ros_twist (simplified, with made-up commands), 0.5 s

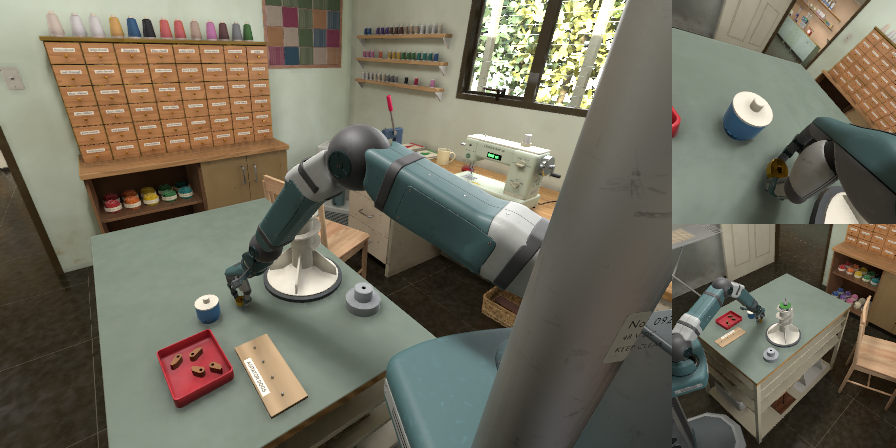R 576 449 23, 0 0 -100, 77 64 0, 15, tips 15 26 125, 16 66 126, 6 44 69. Base. Camera -176 328 635, 87 -16 -46, -17 -99 2

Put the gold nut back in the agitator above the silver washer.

twist: {linear: {x: 0.022, y: -0.037, z: 0.171}, angular: {x: 0.00, y: 0.00, z: -0.06}}
gripper: {position: 0.000}
thumb: {thumb_x: 0.000, thumb_y: 0.000, thumb_z: 0.000}
index: {index_x: 0.000, index_y: 0.000, index_z: 0.000}
middle: {middle_x: 0.000, middle_y: 0.000, middle_z: -0.010}
cmd_vel: {linear: {x: 0.000, y: 0.000}, angular: {z: 0.000}}
